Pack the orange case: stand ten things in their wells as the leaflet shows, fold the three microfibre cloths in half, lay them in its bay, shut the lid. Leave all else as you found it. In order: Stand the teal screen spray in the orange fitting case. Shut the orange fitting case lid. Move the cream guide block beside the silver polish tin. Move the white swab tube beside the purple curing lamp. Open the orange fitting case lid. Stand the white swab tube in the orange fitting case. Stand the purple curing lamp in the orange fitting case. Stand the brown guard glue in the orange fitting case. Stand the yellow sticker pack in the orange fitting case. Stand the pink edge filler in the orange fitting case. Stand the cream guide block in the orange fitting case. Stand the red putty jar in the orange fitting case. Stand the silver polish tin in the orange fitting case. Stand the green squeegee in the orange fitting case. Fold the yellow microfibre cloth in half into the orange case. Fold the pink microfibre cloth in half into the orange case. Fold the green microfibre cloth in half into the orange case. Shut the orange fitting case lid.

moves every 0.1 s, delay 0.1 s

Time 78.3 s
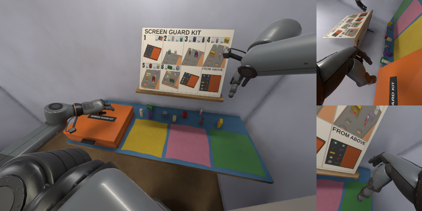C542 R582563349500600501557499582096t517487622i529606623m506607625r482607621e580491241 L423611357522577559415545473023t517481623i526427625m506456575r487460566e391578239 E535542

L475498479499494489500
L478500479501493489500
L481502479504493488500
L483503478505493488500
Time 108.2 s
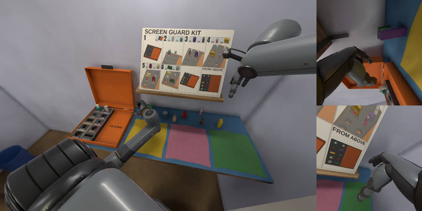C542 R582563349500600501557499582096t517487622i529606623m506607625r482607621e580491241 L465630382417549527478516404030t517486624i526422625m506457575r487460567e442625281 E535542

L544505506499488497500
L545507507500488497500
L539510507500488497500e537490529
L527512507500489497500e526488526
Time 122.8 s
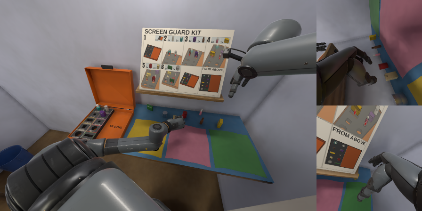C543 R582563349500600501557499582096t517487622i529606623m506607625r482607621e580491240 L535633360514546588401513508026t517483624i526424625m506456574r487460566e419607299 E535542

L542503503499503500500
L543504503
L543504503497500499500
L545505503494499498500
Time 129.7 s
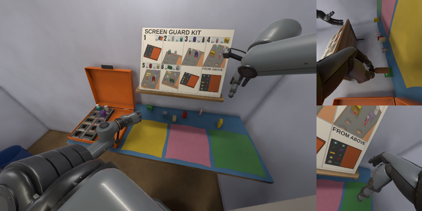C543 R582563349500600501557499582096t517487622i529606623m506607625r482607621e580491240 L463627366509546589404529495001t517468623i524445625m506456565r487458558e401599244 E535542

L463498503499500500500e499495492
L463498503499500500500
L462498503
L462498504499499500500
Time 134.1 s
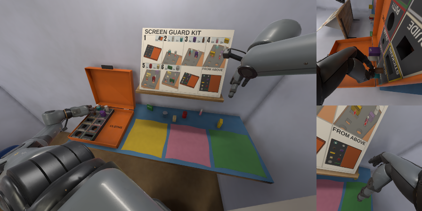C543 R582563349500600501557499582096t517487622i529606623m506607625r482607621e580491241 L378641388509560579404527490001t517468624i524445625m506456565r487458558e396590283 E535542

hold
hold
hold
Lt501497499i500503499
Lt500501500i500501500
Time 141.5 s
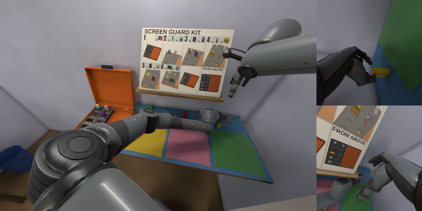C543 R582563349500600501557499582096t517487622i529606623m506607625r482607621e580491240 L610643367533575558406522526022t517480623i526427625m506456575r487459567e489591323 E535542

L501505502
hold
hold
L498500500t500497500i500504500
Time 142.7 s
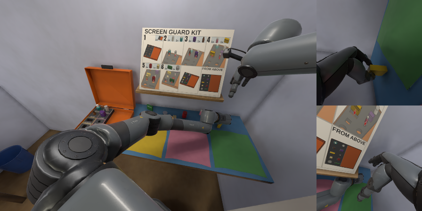C543 R582563349500600501557499582096t517487622i529606623m506607625r482607621e580491240 L610645368533575558406522526007t517472624i525440626m506456575r487459567e490592322 E535542

Lt500499500i500504499
Lt500495498i499507497m500500498r500500498
Lt501492498i499508497m500500497r500500497
hold
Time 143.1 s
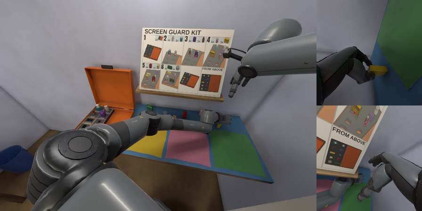C543 R582563349500600501557499582096t517487622i529606623m506607625r482607621e580491240 L610645368533575558406522526006t516472623i524443625m506456573r487459565e490592322 E535542

Lt502490498m500500497r500500497
Li500508498m500500497r500500497
Lm500500497
Li499509497m500500497r500500497
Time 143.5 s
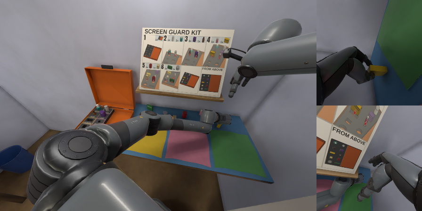C542 R582563349500600501557499582096t517487622i529606623m506607625r482607621e580491240 L610645368533575558406522526005t516471623i524442625m506456569r487459561e490592322 E535542

hold
L500499499t501492498m500500497r500499497
L497494495
L493490490t502492498m500500497r500499498
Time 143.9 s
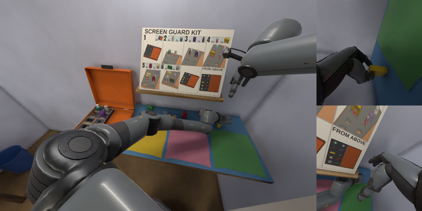C543 R582563349500600501557499582096t517487622i529606623m506607625r482607621e580491240 L609644367533575558406522526005t516471623i524442625m506456566r487458558e488592323 E535542

L487488485500498500500
L482486482499497501500e475500510
L475486479499496502500m500499499r500499499e470499511
L469487478500495503500e467500509
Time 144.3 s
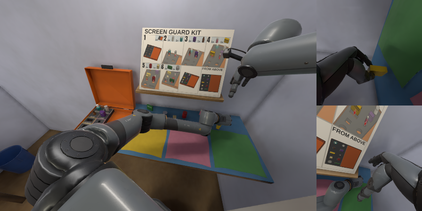C543 R582563349500600501557499582096t517487622i529606623m506607625r482607621e580491240 L601639360530576558405521522005t516471623i524442625m506456564r487458557e477592327 E535542

L464489480499495503500
L462489484499494503500
L461491489499494503500
L462494494499495503500
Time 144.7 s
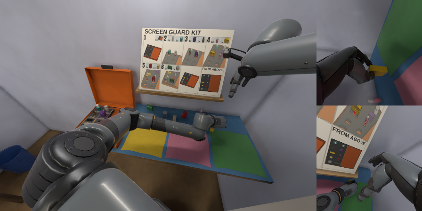C542 R582563349500600501557499582096t517487622i529606623m506607625r482607621e580491240 L587635353523577560403518514006t516471623i524442625m506455564r486457557e466593329 E535542

L464496499501494502500
L464498503502492501500
L464499506502492500500
L464499507503492500500e471499496
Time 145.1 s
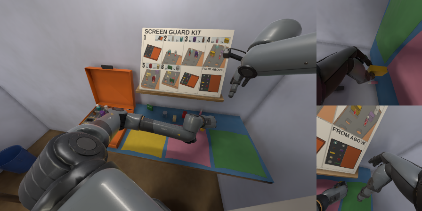C543 R582563349500600501557499582096t517487622i529606623m506607625r482607621e580491240 L568633353515576563401516503006t516471623i524442625m506455564r486457557e449593328 E535542

L463499506503492500500e471497495
L463499506503492500500e471498493
L462500507503492499500e470497491
L462500507503492499500
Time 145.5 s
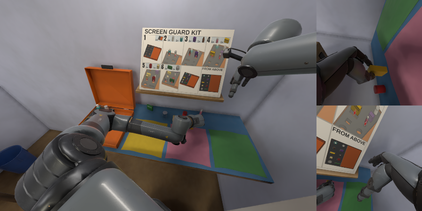C543 R582563349500600501557499582096t517487622i529606623m506607625r482607621e580491240 L552632356508573567402517492006t516471623i524442625m506455564r486457557e435592325 E535542

L461499507503492500500
L460500507503492500500
L460500507503492500500
L460500507503491500500
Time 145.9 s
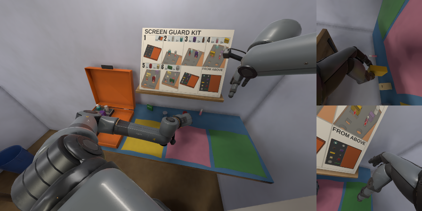C543 R582563349500600501557499582096t517487622i529606623m506607625r482607621e580491240 L534632359500571571403518481006t516471623i524442625m506455564r486457557e422589319 E535542

L460500507503491500500e474486489
L460500507504492499500e475482490
L460500507504492499500
L460499508503492500500
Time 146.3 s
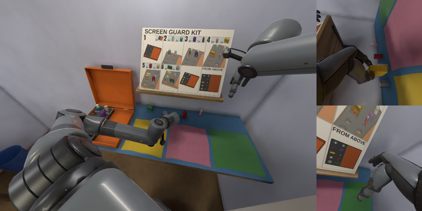C543 R582563349500600501557500582096t517487622i529606623m506607625r482607621e580491240 L516632362492567574407521470006t516471623i524442625m506455564r486457557e411581314 E535542

L461499507503492500500
L461499507503492500500
L461499507502492500500
L462499506502493500500
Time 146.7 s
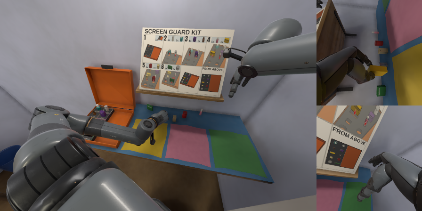C542 R582563349500600501557499582096t517487622i529606623m506607625r482607621e580491240 L501631365484565575410522462006t516471623i524442625m506455564r486457557e404574310 E535542

L462498506501493500500
L461498506501493500500e493464496
L461498505501493500500e496460497
L462498504500493500500e500460498
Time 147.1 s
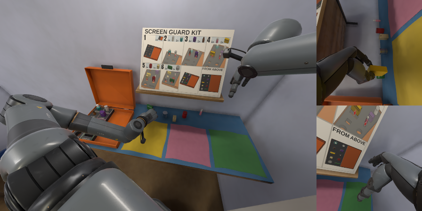C543 R582563349500600501557499582096t517487622i529606623m506607625r482607621e580491240 L481631367476564573416523452006t516471623i524442625m506455564r486457557e399555307 E535542

L462497503500493500500
L461497503501493501500t503491498
L461497503501493501500
L461498503500493500500
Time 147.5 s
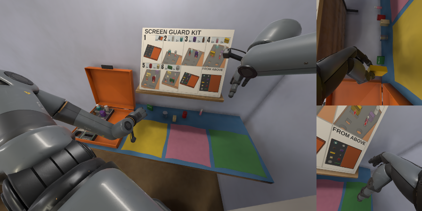C543 R582563349500600501557499582096t517487622i529606623m506607625r482607621e580491240 L466630368469563571420523444006t517471623i524442625m506455564r486457557e400541307 E535542

L462498502500493500500
L461498502501493500500
L460498502501493500500
L461499502500493501500
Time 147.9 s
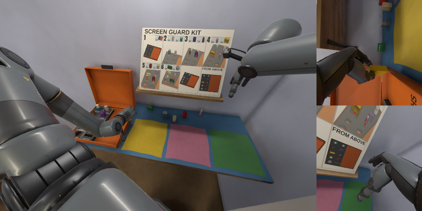C543 R582563349500600501557499582096t517487622i529606623m506607625r482607621e580491240 L446629369461563567427524436006t517471624i524442625m506455564r486457557e409524307 E535542

L461499502500493501500
L461499501500493500500
L461499501500493499500
L461500501499492498500
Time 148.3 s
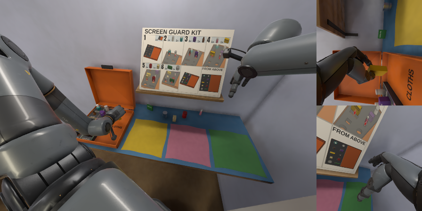C543 R582563349500600501557499582096t517487622i529606623m506607625r482607621e580491240 L428628370455563563434524428006t517471624i524442625m506455564r486457557e412518307 E535542

L461501500498492497500
L461501498497492497500
L460502497497492496500
L460503497497492496500
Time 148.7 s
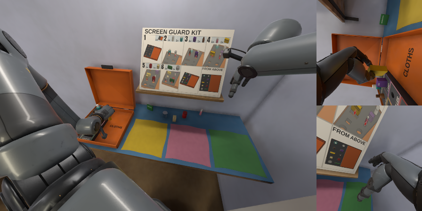C543 R582563349500600501557499582096t517487622i529606623m506607625r482607621e580491240 L410629369451568555445525420006t517471624i524442625m506455564r486457557e414515306 E535542

L460504497497491496500
L460504498497491496500
L461505501496492496500
L463505503497492496500
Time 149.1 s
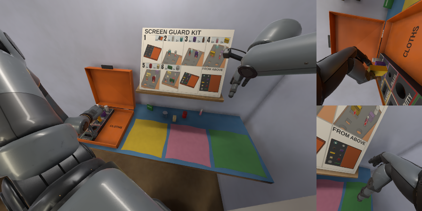C542 R582563349500600501557499582096t517487622i529606623m506607625r482607621e580491240 L393631368449573545457524413006t517471624i524442625m506455564r486457557e413516305 E535542

L468505505498495497500
L474506506
L482506506
L488505504
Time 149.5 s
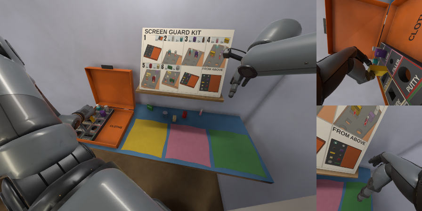C543 R583563349500600501557499582096t517487622i529606623m506607625r482607621e580491240 L381634370449576542462523411006t517471624i524442625m506455564r486457557e410520305 E535542

L494502502
hold
hold
hold
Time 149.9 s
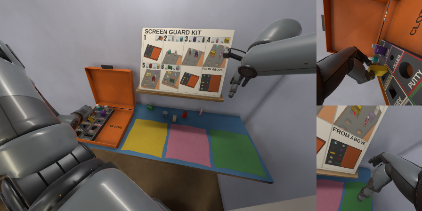C542 R582563349500600501557499582096t517487622i529606623m506607625r482607621e580491240 L380634370449575542462523411006t517471624i524442625m506455564r486457557e409521305 E535542

hold
L500500501500498500500
L499500502500496500500
L498500502500494500500
L498501502500493500500
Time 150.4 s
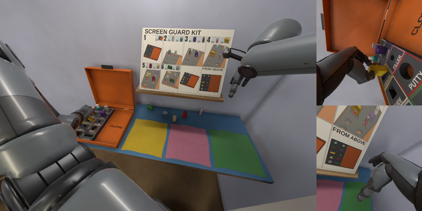C543 R583563349500600501557499582096t517487622i529606623m506607625r482607621e580491240 L379635371448575540464523410006t517471624i524442625m506455564r486457557e409521305 E535542

L498501503500492501500
L497501503500491501500
L496501503500491500500
L497501503500491500500
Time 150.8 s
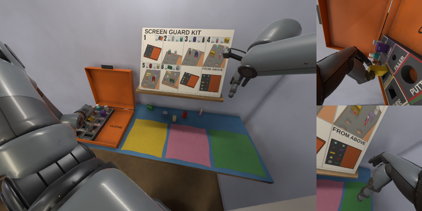C543 R582563349500600501557499582096t517487622i529606623m506607625r482607621e580491240 L378635372443575533475523406006t517471624i524442625m506455564r486457557e409521305 E535542

L497501503500491500500
L497501503500491500500
L497501504500490500500
L497501504500491500500e501502503
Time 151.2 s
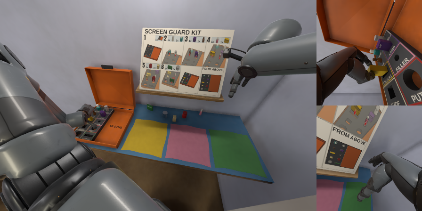C543 R582563349500600501557499582096t517487622i529606623m506607625r482607621e580491240 L376636373439575524491523403006t517471624i524442625m506455564r486457557e408523305 E535542

L497500503500492501500
L497500502500493501500
L499500501500495500500
L499500501500497500500
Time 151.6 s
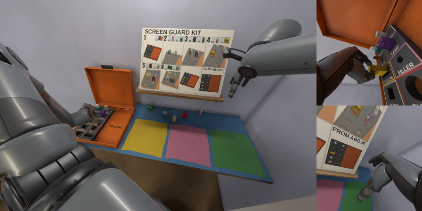C543 R582563349500600501557499582096t517487622i529606623m506607625r482607621e580491240 L375636374436575516502523403006t517471624i524442625m506455564r486457557e408524306 E535542

hold
hold
hold
L500501500
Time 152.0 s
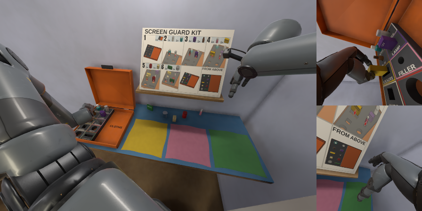C543 R582563349500600501557499582096t517487622i529606623m506607625r482607621e580491240 L374636374436575515504523403006t517471624i524442625m506455564r486457557e408524306 E535542

L499502499499500500500
L499502499
L499502500t501491498i499508497
L499501500
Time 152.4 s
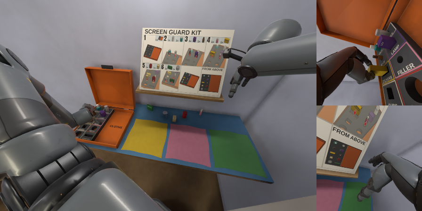C543 R582563349500600501557499582096t517487622i529606623m506607625r482607621e580491240 L374637374436575514504522402006t517471624i524442625m506455564r486457557e408524306 E535542

L499501500
L500502500
L500503500
L500505500
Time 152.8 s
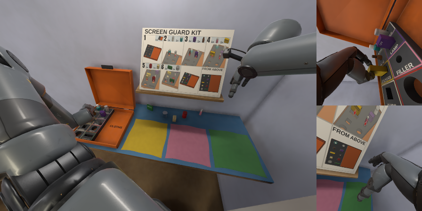C543 R582563349500600501557499582096t517487622i529606623m506607625r482607621e580491240 L374638374436575514504522402006t516471623i524442625m506455564r486457557e407525306 E535542

L500507499
L500508499
L500507500
L500507500
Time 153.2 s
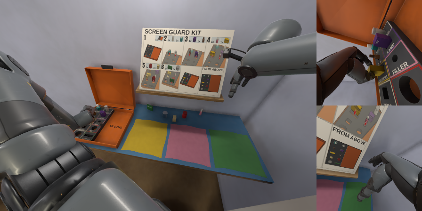C543 R582563349500600501557499582096t517487622i529606623m506607625r482607621e580491240 L374641374436575514504522402006t516471623i524442625m506455564r486457557e405528306 E535542

L500507500
L501505500
L501503500
L500501500
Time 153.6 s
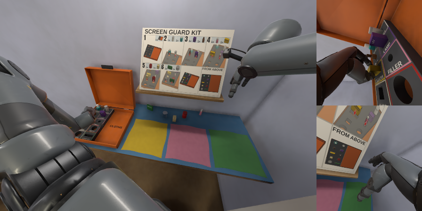C543 R583563349500600501557499582096t517487622i529606623m506607625r482607621e580491240 L374644374436575514504522402006t516471623i524442625m506455564r486457557e403532306 E535542

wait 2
Lt502493499i500506498
Lt501498499i500502499
Lt500501500i500499500
Lt500501500i500499500
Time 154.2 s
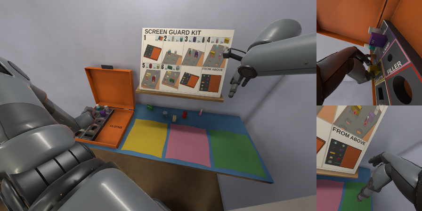C543 R582563349500600501557499582096t517487622i529606623m506607625r482607621e580491240 L374644374436575514504522402006t517471624i525442625m506455564r486457557e403532306 E535542

Lt500502500i500498500
Lt500502500i500498500
Lt500506500i501493500m500500502r500501502
Lt500507500i501490500m500501505r500501505
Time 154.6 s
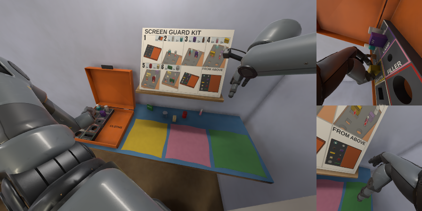C543 R582563349500600501557499582096t517487622i529606623m506607625r482607621e580491240 L374644374436575514504522402010t517474624i525439625m506455564r486457557e403532306 E535542

Lt500504500m500502507r500503506
Lt500501500m500501508r500502506
Lt500499500r500501505
Lm500499504r500500504
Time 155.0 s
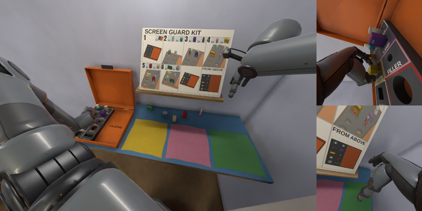C543 R582563349500600501557499582096t517487622i529606623m506607625r482607621e580491240 L374644374436575514504522402019t516479624i526430625m506457572r487460563e403532306 E535542

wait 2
Lm500500501
hold
L500499500
L502491498
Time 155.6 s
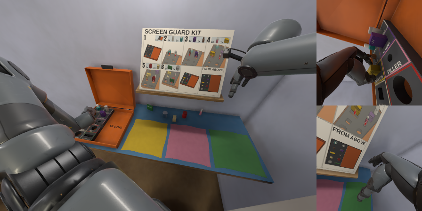C543 R582563349500600501557499582096t517487622i529606623m506607625r482607621e580491240 L374644374436575514504522402019t517478624i526429625m506456575r487460566e403532306 E535542

L505482497499500501500
L510480496500503502500
L515482496500506503500
L521485495500509505500
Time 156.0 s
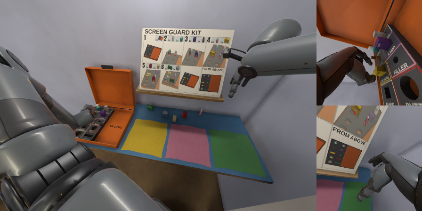C542 R582563349500600501557499582096t517487622i529606623m506607625r482607621e580491241 L378636373434573517499521402019t517478624i526429625m506456575r487460566e408523306 E535542

L528488496501511506500
L535490496501512507500
L540491496500513507500
L543493495500513507500
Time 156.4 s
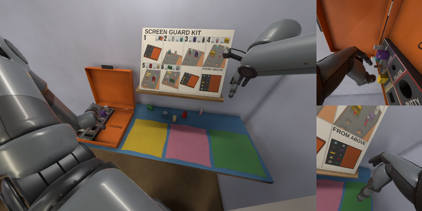C543 R582563349500600501557499582096t517487622i529606623m506607625r482607621e580491240 L393631371432567530479521405019t517478624i526429625m506456575r487460566e412519306 E535542

L545495496501513507500
L546497496501513507500e500504503
L544498496501513506500
L542499495501513504500
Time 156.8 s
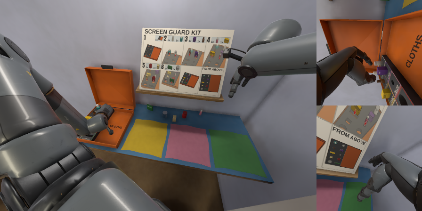C543 R582563349500600501557499582096t517487622i529606623m506607625r482607621e580491240 L412629370433559544458519411019t517478624i526429625m506456575r487460566e411520307 E535542

L541500496500514503500
L541501496500514501500
L541501495500514499500
L543502495500515499500
